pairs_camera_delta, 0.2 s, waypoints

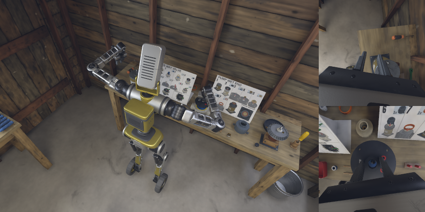R 376 -50 1643, 7 35 94, 97 20 -14, 43. L -365 -395 1734, -27 40 87, 75 -48 45, 32. Base. Camera 1352, 2 -67 -75

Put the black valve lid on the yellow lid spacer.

R: position x=+0 y=+10 z=+11 grip=-10 | L: position x=+0 y=+0 z=+0 rotation rx=+0.1 ry=-0.2 rz=-0.2 | base forward=+0 left=+0 turn_left=+0.0
